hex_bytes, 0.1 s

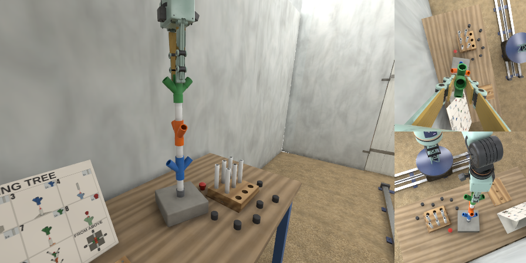R -70 -18 680, 0 100 0, 46 0 -89, 35. Camera 534, 0 27 96, 100 -1 0

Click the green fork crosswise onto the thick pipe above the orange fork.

7FF7FC853800800800FFA
